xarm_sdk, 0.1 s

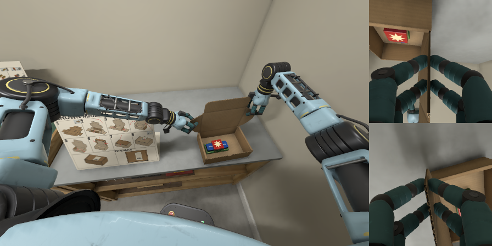R 622 -236 968, -2 -1 -100, -99 -10 2, 0, tips 18 -10 130, 19 4 129, -19 10 130, -19 -4 129. L 506 48 943, 39 -66 -65, 85 52 -2, 0, tips 19 5 131, 19 -9 130, -19 -9 131, -19 5 130. Base. Camera 129 15 1434, 60 12 -79, 20 -98 0
right.set_servo_cartesian([622.4, -236.2, 967.5, 179.0, -0.3, -84.1])
right.set_gripper_position(0)
right.move_thumb(18.4, -10.5, 129.9)
right.move_index(18.6, 3.5, 129.4)
right.move_middle(-18.6, 10.3, 130.2)
right.move_ring(-18.6, -3.8, 129.2)
left.set_servo_cartesian([505.7, 47.6, 942.5, -178.3, 49.7, 122.7])
left.set_gripper_position(0)
left.move_thumb(18.6, 4.8, 130.5)
left.move_index(18.6, -8.8, 130.5)
left.move_middle(-18.6, -8.6, 130.7)
left.move_ring(-18.6, 5.3, 129.8)
base.move(0.0, 0.0, 0.0)

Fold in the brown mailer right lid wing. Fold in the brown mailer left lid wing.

right.set_servo_cartesian([620.2, -236.9, 967.8, 179.0, -0.4, -84.2])
right.move_thumb(18.5, -0.7, 126.0)
right.move_index(18.6, -10.4, 121.2)
right.move_middle(-18.6, -7.1, 121.8)
right.move_ring(-18.6, 10.3, 121.0)
left.set_servo_cartesian([505.4, 47.9, 942.8, -178.2, 49.8, 122.8])
left.move_thumb(18.6, -7.1, 124.6)
left.move_index(18.6, 9.8, 120.8)
left.move_middle(-18.6, 9.9, 121.2)
left.move_ring(-18.6, -10.8, 120.8)
base.move(0.1, 0.1, 0.0)
